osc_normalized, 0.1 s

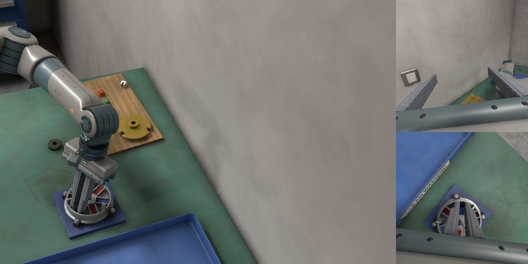R 436 -571 62, -26 -3 -96, -29 96 5, 13. L 560 -11 463, 55 -83 -7, -83 -55 6, 128. Camera 18 -1344 1222, 51 49 -71, 77 -63 12

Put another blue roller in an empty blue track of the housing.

[0.000, 0.001, 0.000, 0.000, 0.000, 0.000, 0.87, 0.000, 0.001, 0.000, 0.000, 0.000, 0.000, -1.00]
